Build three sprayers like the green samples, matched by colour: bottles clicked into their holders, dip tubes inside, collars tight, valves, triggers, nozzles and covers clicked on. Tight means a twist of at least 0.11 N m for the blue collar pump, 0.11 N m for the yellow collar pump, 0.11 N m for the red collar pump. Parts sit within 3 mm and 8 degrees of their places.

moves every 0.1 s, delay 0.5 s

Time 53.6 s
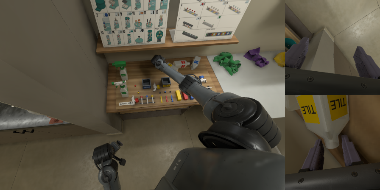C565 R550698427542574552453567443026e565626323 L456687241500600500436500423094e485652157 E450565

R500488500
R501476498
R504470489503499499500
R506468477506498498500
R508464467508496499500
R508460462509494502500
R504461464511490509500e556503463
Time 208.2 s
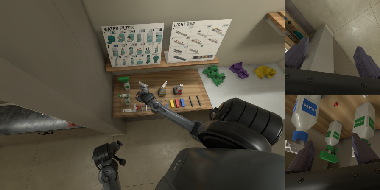C564 R499708351472573562435533431076e583651263 L461687240500600500436500423094e491652157 E450565

R506508509504514507500
R501503503501505502500
hold
hold
R500505508
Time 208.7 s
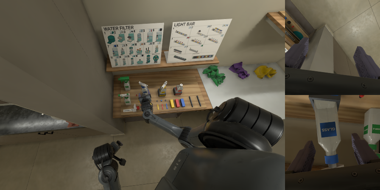C564 R508719359497552585403520484076e564652257 L461687240500600500436500423094e491652157 E450565

R500510517
R500512522501500500500
R500512521
R500511517
R500508513500500499500
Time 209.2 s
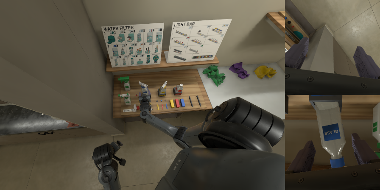C564 R508720361500551586402518489076e560652259 L461687240500600500436500423094e491652157 E450565

R500507511
R500506509
R501503505
hold
R500500500
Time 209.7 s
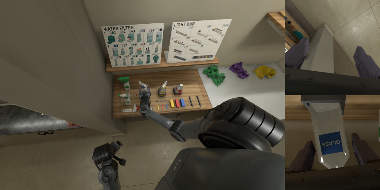C564 R508726372500550587402519489076e555651269 L461687240500600500436500423094e491652157 E450565

R500500500501500500460
R500500500501500500460
R500500500500500500460
hold
hold
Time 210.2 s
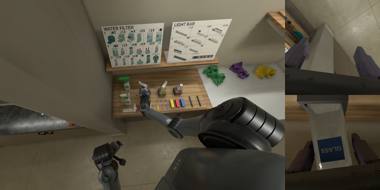C564 R508728374500550587402519489076e553651271 L461687240500600500436500423094e491652157 E450565

R500500500500500500460
R500500500500500500490
R500500500500500500490
R500500500500500500490
hold
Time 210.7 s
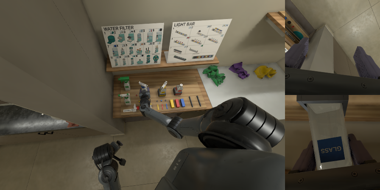C564 R508728374500549587402519489060e553651271 L461687240500600500436500423094e491652157 E450565

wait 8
R500501500
hold
hold
R502501500500500503500
R504501500499500507500
R505501500499500509500
R505499501500500508500
R504498501500500508500
R504499501499500508500
R503504500
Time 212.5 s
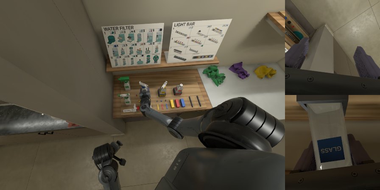C564 R509728374497550586402514489059e555651270 L461687240500600500436500423094e491652157 E450565

R501507500500500502500
R500506500
hold
hold
hold
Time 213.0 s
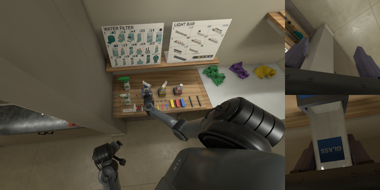C564 R512728374491550586401500489059e560652268 L461687240500600500436500423094e491652157 E450565

R500508500
R500516500
R500516500
R500512500
R500507499
R500502500
